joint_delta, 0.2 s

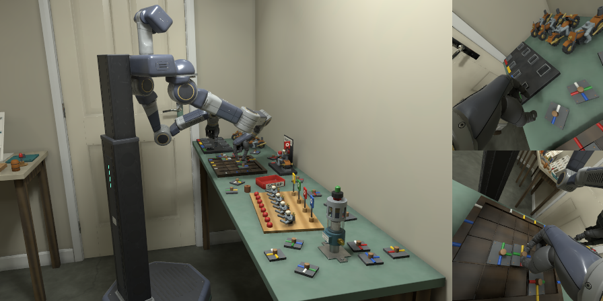R joints 14 64 -78 47 99 -92 -109, 485 -57 46, 0 1 -100, -74 67 1, 3, tips 15 34 124, 16 58 125, 7 44 65, -10 42 58, -22 42 52. L joints 14 28 -41 91 -20 -107 78, 503 198 78, 1 0 -100, -50 -87 0, 20, tips 15 -22 125, 15 -72 125, 6 -44 74, -10 -40 66, -21 -39 59. Torso joints 611. Base. Camera -625 -1510 566, 56 79 -25, 81 -58 -2

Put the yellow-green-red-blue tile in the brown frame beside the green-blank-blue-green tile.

R503495503505496513492497t501506498i501494498m500500501r500500500l500500500 L500500500500500500500499t500500500i500500500m499500500r500499499l500500500 B500500500
